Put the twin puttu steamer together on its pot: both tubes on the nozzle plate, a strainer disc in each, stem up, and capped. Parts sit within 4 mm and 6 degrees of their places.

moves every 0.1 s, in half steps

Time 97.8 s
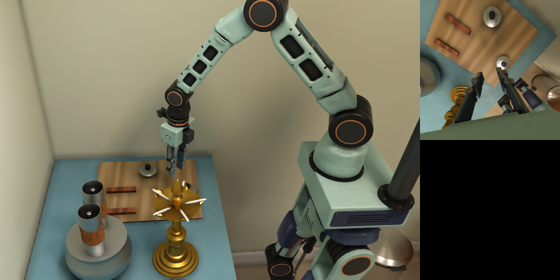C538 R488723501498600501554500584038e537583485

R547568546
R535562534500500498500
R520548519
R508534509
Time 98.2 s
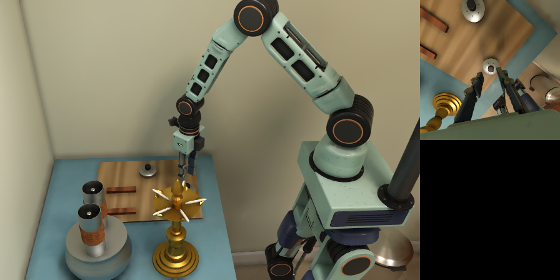C538 R497739511500600500554500584038e534590494

R503518504
R502508502
hold
hold
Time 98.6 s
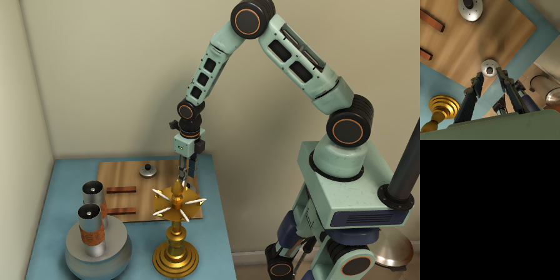C538 R498741511500600500554500584038e533592495

hold
R498504500
R500512498
R500524498
R500532498
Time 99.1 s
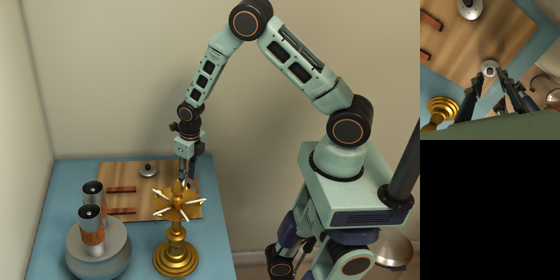C538 R497744511500600500554500584038e531594495

R500532500
R500524500
R500514500
R500506500
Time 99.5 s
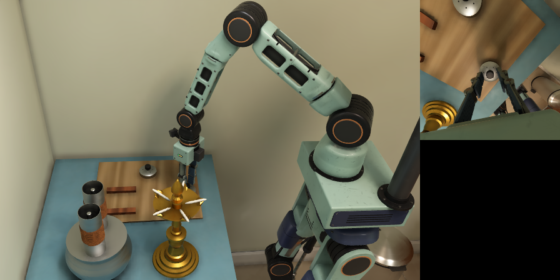C538 R497749511500600500554500584038e529598496

hold
hold
R500500500500500500471
hold
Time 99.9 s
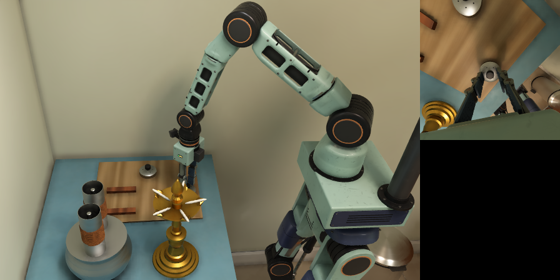C538 R497750511500600500554500584032e529598496

hold
hold
hold
hold
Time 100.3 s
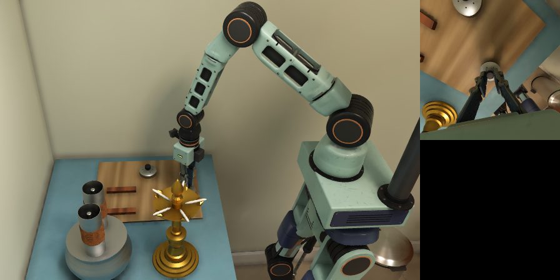C538 R497750511500600500554500584019e529598496

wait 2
R500494500
R500482498
R492460489
R483440477
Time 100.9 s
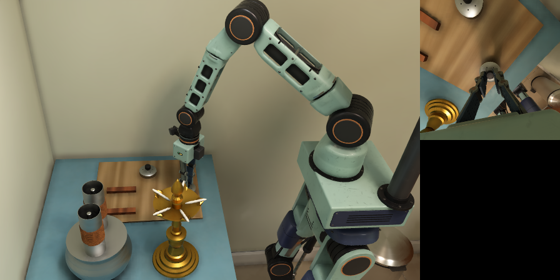C538 R497745510500600500554500584019e530595495

R475424464
R470416457
R465412452
R464414450
